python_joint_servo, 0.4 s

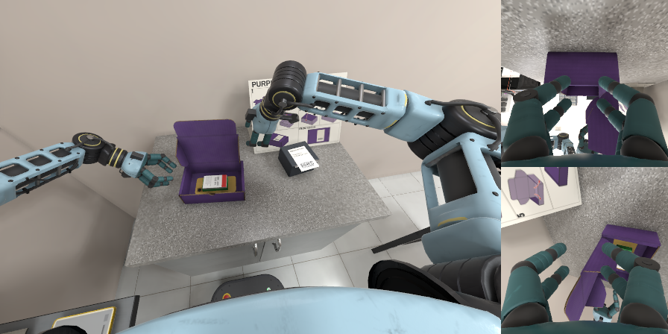R joints 91 43 -83 110 -106 75 71, 531 -90 216, 43 21 -88, -91 10 -41, 46, tips 19 -31 131, 19 31 131, -19 32 131, -19 -31 131. L joints 86 55 -109 74 -31 66 -10, 510 217 93, -7 -76 -64, 100 -9 0, 36, tips 18 26 131, 19 -26 131, -19 -27 131, -19 26 131. Torso joints 751. Base. Camera 127 -11 574, 60 -10 -79, -16 -99 0
right.servo_j([1.583, 0.754, -1.457, 1.915, -1.847, 1.306, 1.244])
right.gripper.move(0.046)
right.move_thumb(0.019, -0.031, 0.131)
right.move_index(0.019, 0.031, 0.131)
right.move_middle(-0.019, 0.032, 0.131)
right.move_ring(-0.019, -0.031, 0.131)
left.servo_j([1.506, 0.967, -1.911, 1.295, -0.542, 1.156, -0.173])
left.gripper.move(0.036)
left.move_thumb(0.018, 0.026, 0.131)
left.move_index(0.019, -0.026, 0.131)
left.move_middle(-0.019, -0.027, 0.131)
left.move_ring(-0.019, 0.026, 0.131)
torso.move(0.751)
base.move(0.000, 0.000, 0.000)

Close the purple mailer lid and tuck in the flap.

right.servo_j([1.696, 0.572, -1.553, 1.933, -2.072, 1.536, 1.457])
right.move_thumb(0.018, -0.031, 0.132)
right.move_index(0.019, 0.030, 0.131)
right.move_middle(-0.019, 0.031, 0.131)
left.servo_j([1.496, 0.983, -1.914, 1.321, -0.549, 1.140, -0.178])
left.move_index(0.019, -0.026, 0.130)
left.move_middle(-0.019, -0.026, 0.131)
left.move_ring(-0.019, 0.027, 0.131)
